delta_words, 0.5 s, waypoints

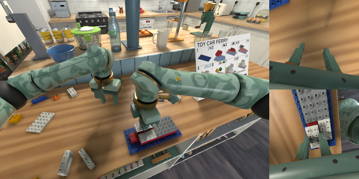R 34 368 213, 0 100 0, 32 0 -95, 24. L -114 368 323, 0 100 1, -98 0 21, 48. Base. Head 10 42. Camera 436, 0 67 74, 100 0 0

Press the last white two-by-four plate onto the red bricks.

R right 4 down 18 close 24 L right 0 B500500500
